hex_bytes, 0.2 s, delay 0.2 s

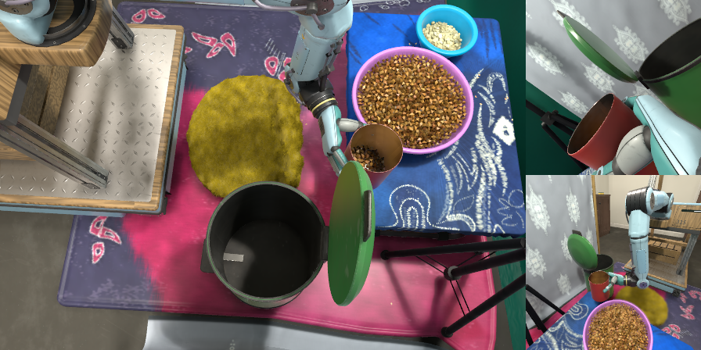R 224 856 340, 89 11 -45, -45 0 -89, 96, tips 14 -10 123, 20 108 122, 4 105 125, -13 106 121, -28 106 101. Camera 1235, -1 94 33, 100 1 0

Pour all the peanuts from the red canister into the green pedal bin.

8F788760D6F77F780A18F800800800800800800800800800800800800800800800
